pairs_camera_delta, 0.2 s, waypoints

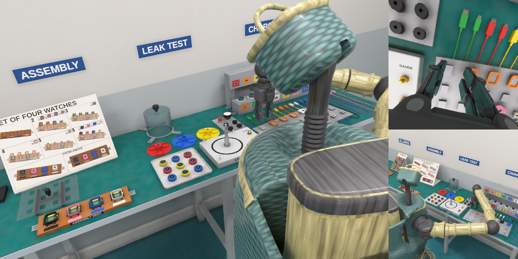R 330 -65 1303, 11 86 49, 93 -27 26, 40. Base. Camera 1459, -11 -87 -49

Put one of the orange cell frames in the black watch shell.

position x=+34 y=+3 z=+15 rotation rx=-0.5 ry=-3.9 rz=-2.2
